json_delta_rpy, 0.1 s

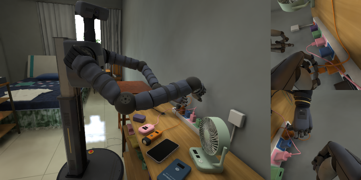R 726 -139 184, 64 21 -73, 2 96 29, 0, tips 21 44 80, 17 47 124, 6 43 75, -10 40 66, -21 34 61. L 694 7 103, 82 37 -44, -43 90 -4, 0, tips 17 -38 106, 22 -52 109, 7 -44 67, -10 -41 59, -22 -41 54. Base. Camera 377 -883 442, -4 96 -28, 100 5 3

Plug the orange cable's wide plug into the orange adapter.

{"right": {"position": {"x": -0.1, "y": 0.4, "z": -0.1}}, "left": {"index": {"index_x": -0.1, "index_y": 0.4, "index_z": -1.0}, "middle": {"middle_x": 0.0, "middle_y": -0.2, "middle_z": -1.0}, "ring": {"ring_x": -0.5, "ring_y": -0.2, "ring_z": -1.0}}}
